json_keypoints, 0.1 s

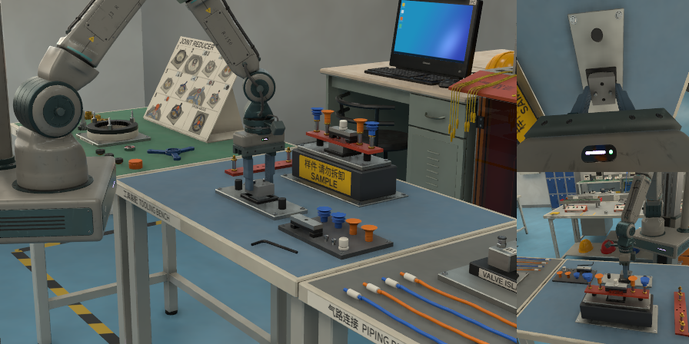R 499 122 48, 0 -1 -100, -87 -49 0, 43. Base. Camera 357 -1750 591, 7 96 -27, 100 -8 0
{"arm": {"points": [499.2, 122.5, 167.6, 527.1, 137.0, 47.5, 471.8, 106.1, 47.7]}, "base": [0.0, 0.0, 0.000]}

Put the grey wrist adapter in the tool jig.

{"arm": {"points": [499.8, 123.9, 162.5, 523.2, 135.9, 42.4, 476.8, 110.0, 42.5]}}
